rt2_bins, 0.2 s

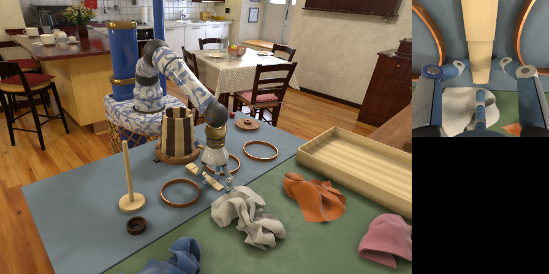R 650 -87 16, 6 0 -100, 43 90 2, 58, tips 0 -27 146, 23 14 147, -50 29 147. Base. Camera 1162 -596 598, -65 58 -49, 65 76 4

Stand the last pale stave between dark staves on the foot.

0 128 128 128 128 128 128 181 128 130 128 125 126 128 128 128 128 128 128 128
